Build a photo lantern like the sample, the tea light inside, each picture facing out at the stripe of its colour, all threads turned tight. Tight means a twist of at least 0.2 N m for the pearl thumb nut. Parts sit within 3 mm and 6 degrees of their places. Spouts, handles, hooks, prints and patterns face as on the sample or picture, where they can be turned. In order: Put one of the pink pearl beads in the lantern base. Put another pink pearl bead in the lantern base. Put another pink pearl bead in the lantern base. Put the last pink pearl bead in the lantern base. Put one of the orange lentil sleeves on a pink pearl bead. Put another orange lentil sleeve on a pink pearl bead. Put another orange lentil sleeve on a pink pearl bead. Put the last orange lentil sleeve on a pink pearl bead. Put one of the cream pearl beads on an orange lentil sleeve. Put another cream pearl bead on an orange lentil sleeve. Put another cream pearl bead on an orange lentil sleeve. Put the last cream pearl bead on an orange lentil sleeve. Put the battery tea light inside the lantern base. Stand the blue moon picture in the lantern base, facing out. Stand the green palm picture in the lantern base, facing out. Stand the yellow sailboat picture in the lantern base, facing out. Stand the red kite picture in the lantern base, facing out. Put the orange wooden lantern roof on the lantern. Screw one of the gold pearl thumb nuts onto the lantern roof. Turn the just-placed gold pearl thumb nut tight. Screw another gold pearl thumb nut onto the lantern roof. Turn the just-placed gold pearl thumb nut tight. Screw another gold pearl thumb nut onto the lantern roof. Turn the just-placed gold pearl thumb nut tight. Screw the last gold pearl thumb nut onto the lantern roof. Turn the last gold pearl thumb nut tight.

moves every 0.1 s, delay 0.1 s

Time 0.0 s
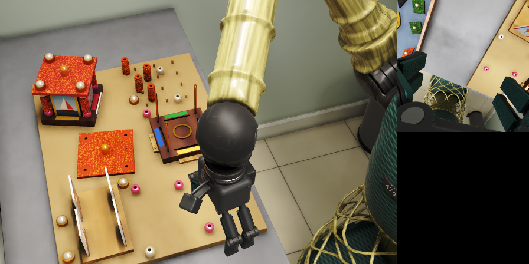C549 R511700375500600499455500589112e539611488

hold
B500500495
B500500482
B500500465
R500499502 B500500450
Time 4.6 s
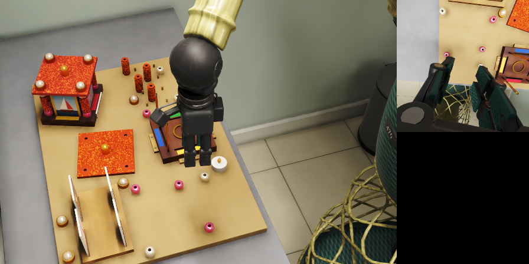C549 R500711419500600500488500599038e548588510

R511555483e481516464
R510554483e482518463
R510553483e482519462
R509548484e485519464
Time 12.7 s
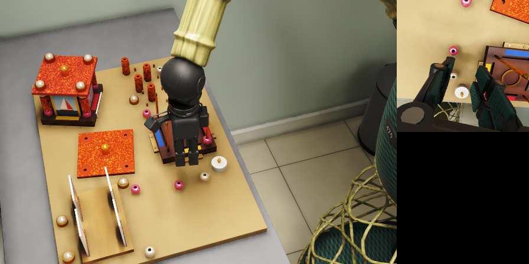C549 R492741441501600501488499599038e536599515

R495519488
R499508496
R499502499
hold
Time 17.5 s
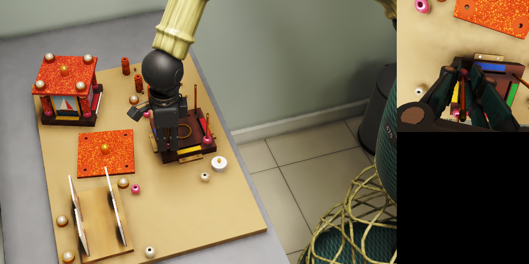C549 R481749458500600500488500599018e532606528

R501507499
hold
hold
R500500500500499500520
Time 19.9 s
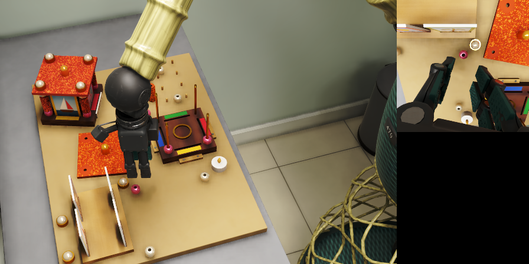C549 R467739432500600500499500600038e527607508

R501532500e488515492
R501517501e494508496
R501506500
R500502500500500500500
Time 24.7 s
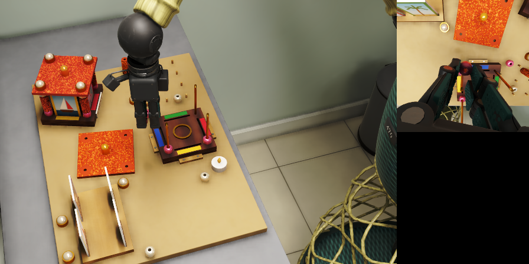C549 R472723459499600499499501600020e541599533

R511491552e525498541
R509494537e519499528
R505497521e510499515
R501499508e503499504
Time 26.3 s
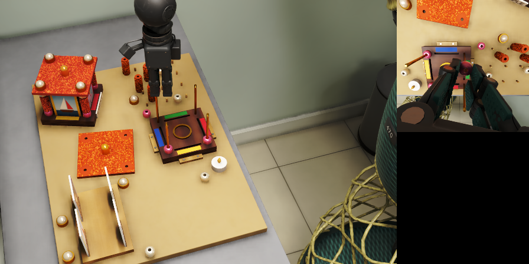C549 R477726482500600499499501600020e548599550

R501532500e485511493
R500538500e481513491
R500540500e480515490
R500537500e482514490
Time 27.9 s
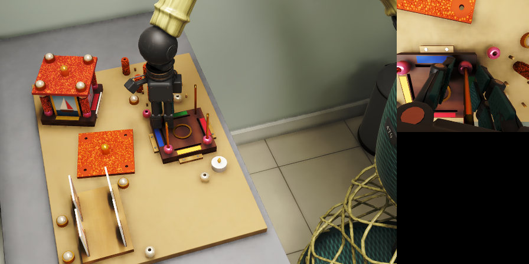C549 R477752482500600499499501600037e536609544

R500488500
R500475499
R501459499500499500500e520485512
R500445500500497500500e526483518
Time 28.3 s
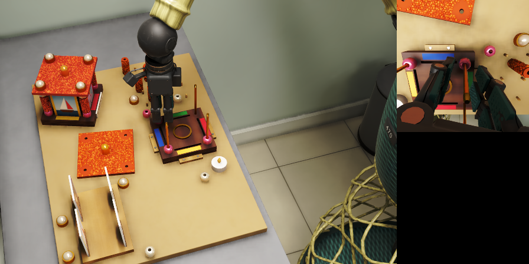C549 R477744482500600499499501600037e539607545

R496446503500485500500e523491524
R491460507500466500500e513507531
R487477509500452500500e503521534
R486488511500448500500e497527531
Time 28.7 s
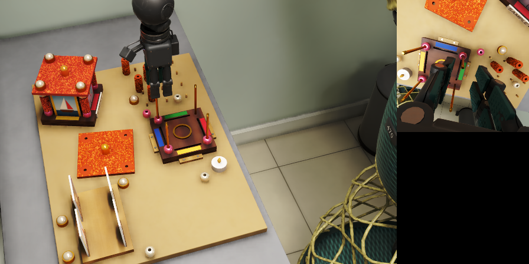C549 R475724484499600499465501594037e548604556

R487495511500447500500e494528527
R488498511500448500500e493527524
R489503510500450500500e493527520
R488507510500450500500e492527517
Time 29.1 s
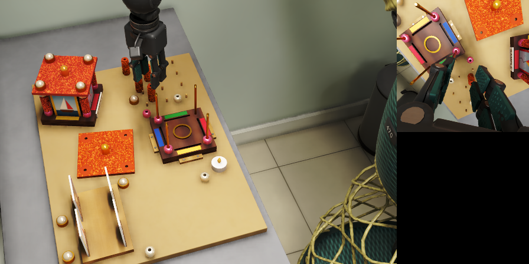C549 R470722489500600499409500542037e546615568

R489517509500454500500e490527513
R491534507500465501500e486527508
R495549504500478501500e483527503
R498554500500490500500e482523497
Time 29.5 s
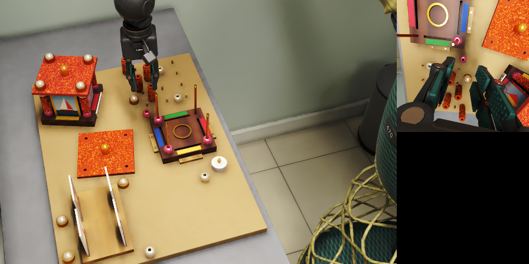C549 R465733493500600500401500484037e541627574

R500547499500497500500e485518495
R501531499e490512496
R502515500
R501505500
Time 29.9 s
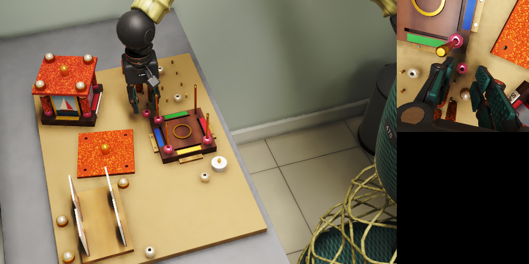C549 R465750493500600500402500478037e535635572

hold
hold
R501499499
hold
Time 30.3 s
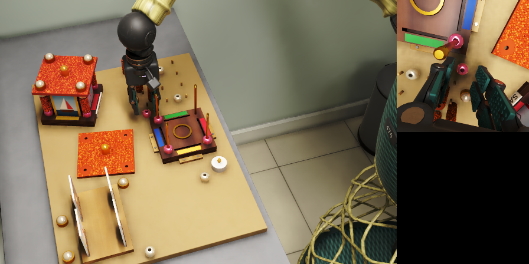C549 R465751493500600499402500478037e534635572

hold
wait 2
R499507500
R499514500
R499516500
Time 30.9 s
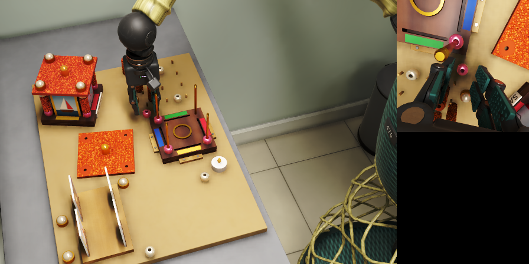C549 R465752493500600499402500478037e534636572

R499513499
R500507499
hold
R501500499
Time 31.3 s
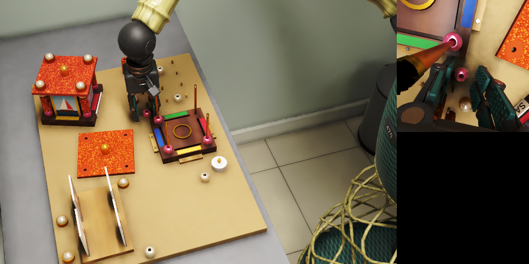C549 R464758493500600499402500478037e532638570

hold
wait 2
R500500500500500500476
hold
hold
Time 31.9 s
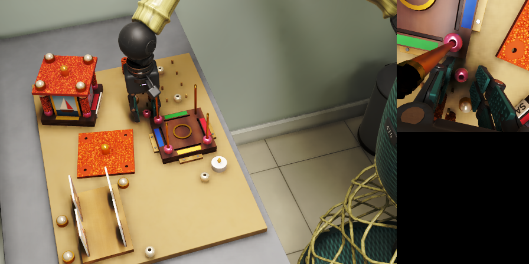C549 R464758493500600499402500478036e532638570

hold
R501499499500500500491
hold
R500498500
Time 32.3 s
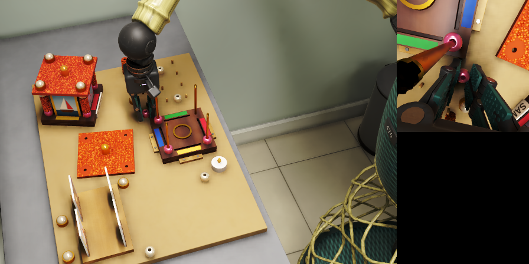C549 R465758493500600499402500478018e532638570

R500497500
R500488500e504498504
R500475499e508492505
R500459499e513485506
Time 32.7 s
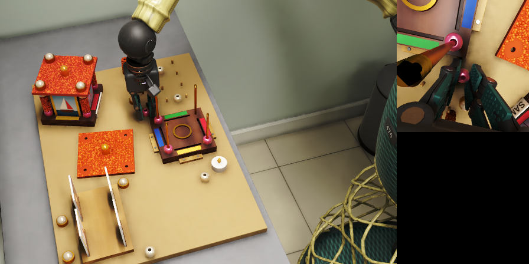C549 R464756493500600499402500478018e533637571

R500445500e518479506
R507441499500501500500e521477507
R517446498501504500500e523477509
R532457496501508500500
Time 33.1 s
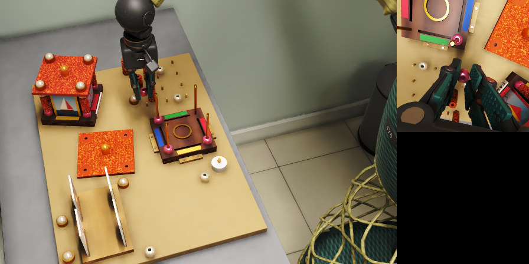C549 R466735493500600499402499479018e540629574

R548469494500512499500
R556478494500513499500e530483515
R555484495500513499500e528486514
R543490496500511499500e522489510
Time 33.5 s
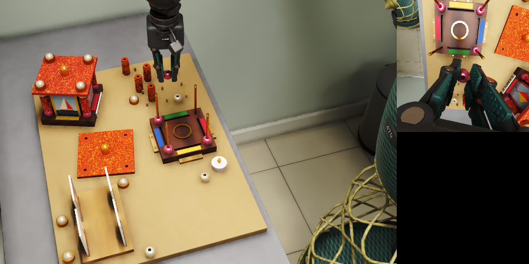C549 R484720491499600499400499494018e553620580

R527494497500507499500e513494505
R513498498
R505500499500502499500
hold
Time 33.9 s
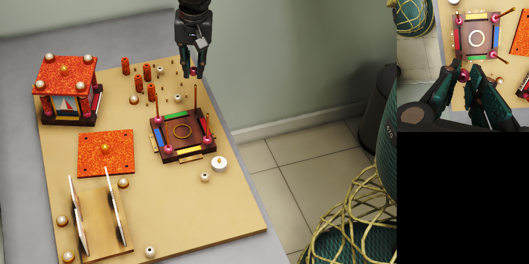C549 R497717490499600499400499505018e560617583

hold
hold
hold
R499500499
hold
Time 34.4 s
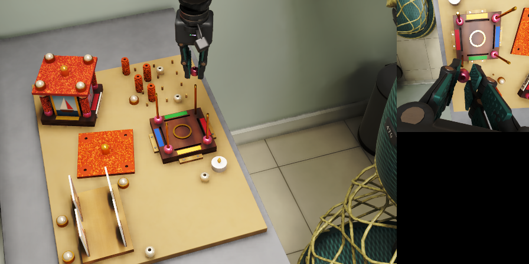C549 R497717490500600499400500506018e560616583

hold
hold
R502511500
R503521500
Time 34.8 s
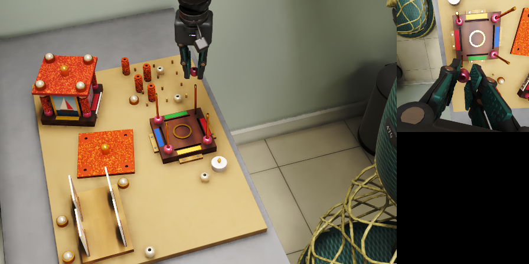C549 R497717490500600499400500506018e560616583

R501521500
R500515500
R501510500e495506501
R501509500
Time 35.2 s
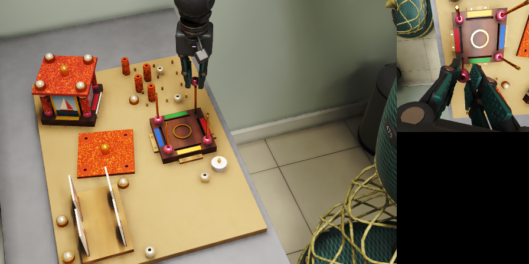C549 R497726490500600500400500506018e557618582

R500514500500499500500
R500521499
R501531499e487510496
R501538500e484513495
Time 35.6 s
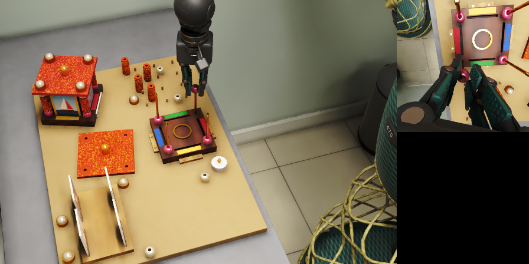C549 R497733490500600500400500505018e554620581

R500540500e483513494
R500536499e484512494
R500526499e488509496
R501516500e492506497
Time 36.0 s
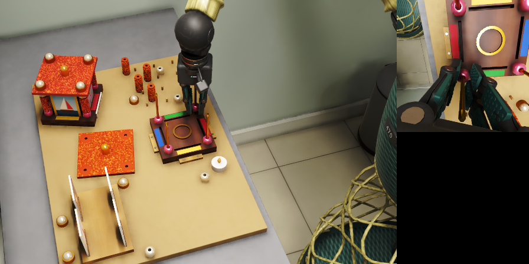C549 R497750490500600500400500505018e546626578

R501507500
hold
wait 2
R500500500
R500500500500500500520
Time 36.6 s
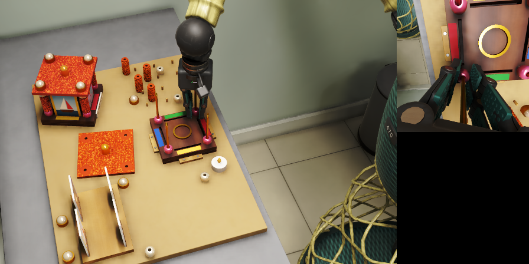C549 R498752490500600500400500505018e544627578

hold
hold
hold
R500499499
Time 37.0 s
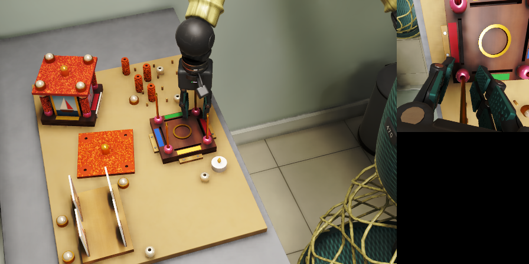C549 R498752490500600500400500505038e544627578

R500497499
R500488499
R500476500
R500462500e518488508
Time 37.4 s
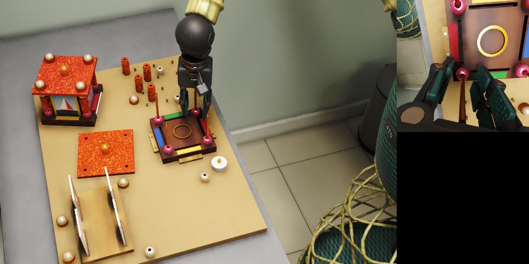C549 R497749490500600499400500505038e545626578

R500450499e523486511
R498448502e523486510
R493457507e519490510
R484473518e514499512
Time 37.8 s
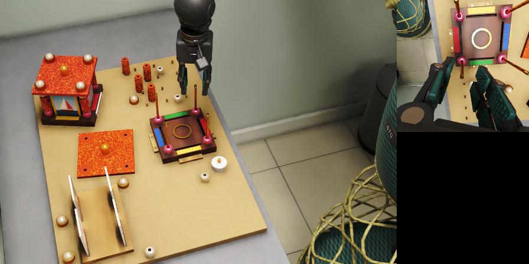C549 R497729491499600499400500505038e554621582

R472489531e509509514
R463501540e504516515
R460510544e500519514
R460517544e496519511
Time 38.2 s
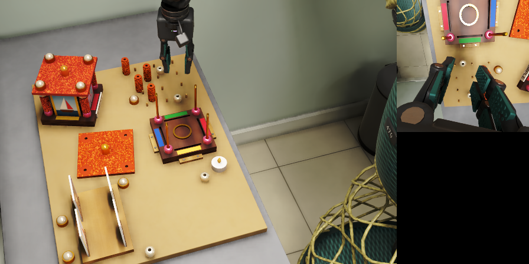C549 R484725505500600499400500505038e559624588

R462522543e494519508
R466527538e492519506
R472532532e489519503
R480528522e490515501
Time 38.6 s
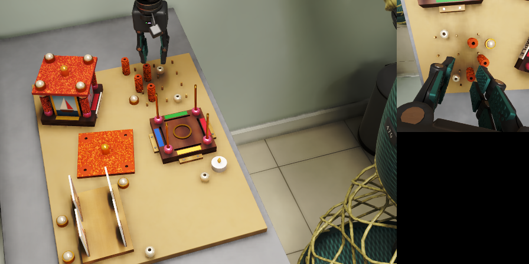C549 R468735522501600499400501505038e556632592

R489519512
R496509505
R499503500
hold
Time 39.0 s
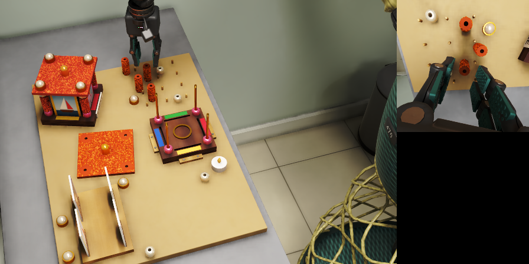C549 R464742527500600499400500505038e553637592

hold
hold
R499511499
R498522499
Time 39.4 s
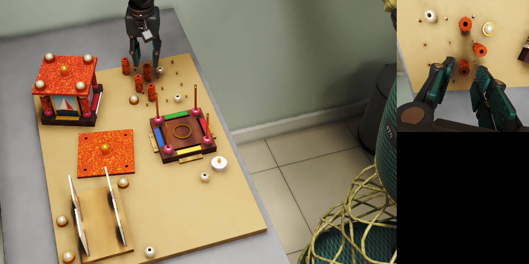C549 R464742527500600499400500505038e553637592

R498526500
R499522500
R501512499
hold
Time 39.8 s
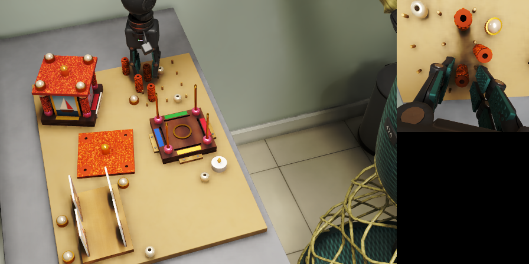C549 R463753527500600500400500505038e549639590

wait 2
R500500500
hold
R500500500500500500473
hold
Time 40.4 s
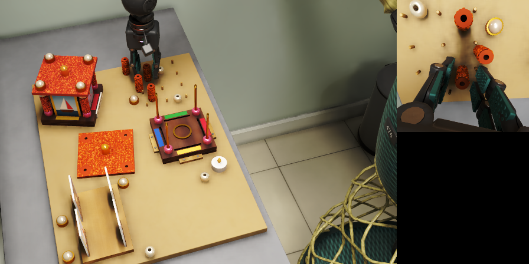C549 R463753527500600500400500505038e549640590

R501499499
hold
hold
hold
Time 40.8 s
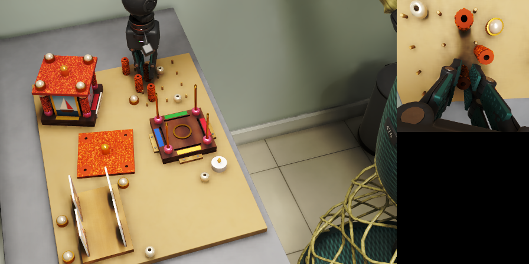C549 R463753527500600500400500505016e549640590

R500499500500500500493
R500497500e501502502
R500489499e504499503
R501478499e507494503
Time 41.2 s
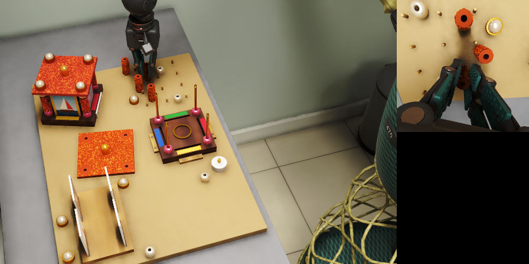C549 R463752527500600500400500505016e549640591

R506468493e510488502
R513462484e512484501
R521461475e512481498
R528463468e512479496
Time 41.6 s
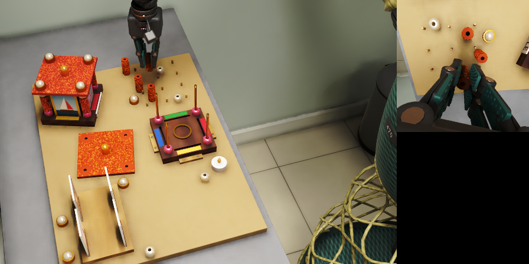C549 R467738523499600499400500505016e554635592

R532465464e511478494
R534467463e509479493
R534469462e508479492
R534470461e507478489
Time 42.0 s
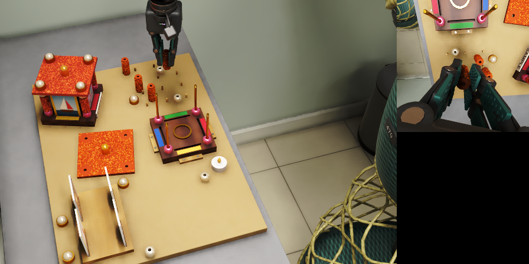C549 R481723508499600500400499505016e559626590

R532472463e505479488
R529475467e504482489
R521480474e503486490
R513489484e501492493
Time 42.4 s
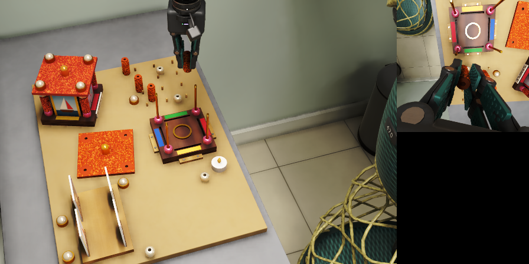C549 R494712493499600500400499505016e562617585

R506495492e500497497
Re500499499
hold
hold
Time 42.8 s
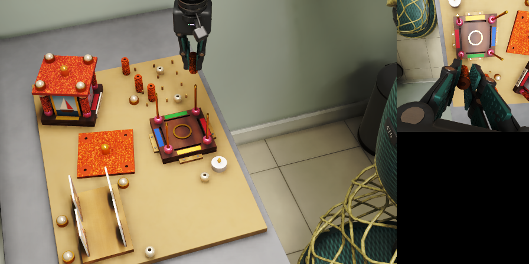C549 R496710490500600499400500505016e562614583

R500499499
hold
R500502500
R503513499
R505524499e493506500
R504524499e492507500
